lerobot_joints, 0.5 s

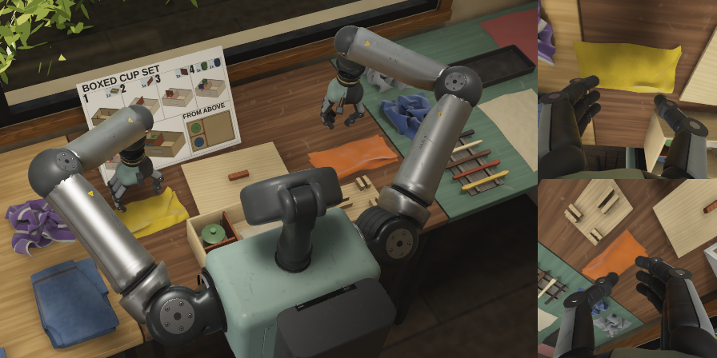R joints 144 47 -143 97 -78 33 73, 522 -391 223, 0 0 -100, 59 81 0, 24, tips 0 -22 145, 23 20 147, 0 20 147, -23 20 147. L joints 122 25 -128 97 -64 25 -111, 560 172 120, 0 1 -100, 2 -100 -1, 79, tips 0 49 145, 23 -48 147, 0 -48 147, -23 -48 146. Torso joints 613. Base. Camera -525 382 1554, 55 -30 -78, -42 -91 5
{"right_j1.pos": 144.2, "right_j2.pos": 46.7, "right_j3.pos": -143.1, "right_j4.pos": 96.9, "right_j5.pos": -77.5, "right_j6.pos": 32.5, "right_j7.pos": 72.9, "right_grip.pos": 19, "right_thumb_x.pos": 0.0, "right_thumb_y.pos": -21.9, "right_thumb_z.pos": 144.8, "right_index_x.pos": 23.0, "right_index_y.pos": 19.9, "right_index_z.pos": 147.1, "right_middle_x.pos": 0.0, "right_middle_y.pos": 20.2, "right_middle_z.pos": 146.8, "right_ring_x.pos": -23.0, "right_ring_y.pos": 19.8, "right_ring_z.pos": 147.1, "left_j1.pos": 122.0, "left_j2.pos": 24.9, "left_j3.pos": -127.7, "left_j4.pos": 97.0, "left_j5.pos": -64.4, "left_j6.pos": 25.3, "left_j7.pos": -110.5, "left_grip.pos": 63, "left_thumb_x.pos": 0.0, "left_thumb_y.pos": 49.1, "left_thumb_z.pos": 144.7, "left_index_x.pos": 23.0, "left_index_y.pos": -47.5, "left_index_z.pos": 146.7, "left_middle_x.pos": 0.0, "left_middle_y.pos": -47.6, "left_middle_z.pos": 146.6, "left_ring_x.pos": -23.0, "left_ring_y.pos": -47.9, "left_ring_z.pos": 146.5, "t1.pos": 612.8, "forward.pos": 0.0, "left.pos": 0.0, "turn_left.pos": 0.0}

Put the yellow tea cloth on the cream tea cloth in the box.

{"right_j1.pos": 144.1, "right_j2.pos": 46.7, "right_j3.pos": -143.1, "right_j4.pos": 96.9, "right_j5.pos": -77.5, "right_j6.pos": 32.5, "right_j7.pos": 73.0, "right_grip.pos": 20, "right_thumb_x.pos": 0.0, "right_thumb_y.pos": -22.5, "right_thumb_z.pos": 145.0, "right_index_x.pos": 23.0, "right_index_y.pos": 20.0, "right_index_z.pos": 147.0, "right_middle_x.pos": 0.0, "right_middle_y.pos": 20.3, "right_middle_z.pos": 146.8, "right_ring_x.pos": -23.0, "right_ring_y.pos": 20.0, "right_ring_z.pos": 147.1, "left_j1.pos": 120.6, "left_j2.pos": 25.9, "left_j3.pos": -126.7, "left_j4.pos": 96.3, "left_j5.pos": -65.4, "left_j6.pos": 23.8, "left_j7.pos": -113.4, "left_grip.pos": 63, "left_thumb_x.pos": 0.0, "left_thumb_y.pos": 49.2, "left_thumb_z.pos": 144.7, "left_index_x.pos": 23.0, "left_index_y.pos": -47.9, "left_index_z.pos": 146.7, "left_middle_x.pos": 0.0, "left_middle_y.pos": -48.0, "left_middle_z.pos": 146.6, "left_ring_x.pos": -23.0, "left_ring_y.pos": -48.2, "left_ring_z.pos": 146.5, "t1.pos": 613.7, "forward.pos": 0.0, "left.pos": 0.0, "turn_left.pos": 0.0}
